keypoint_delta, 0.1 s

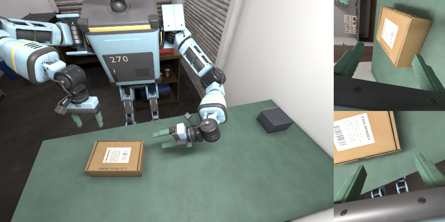R -330 491 388, -1 98 -17, -100 -1 1, 80. L -35 549 338, -93 38 2, 38 93 -1, 80. Base. Camera 701, -1 73 68, 100 1 0

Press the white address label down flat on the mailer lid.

done
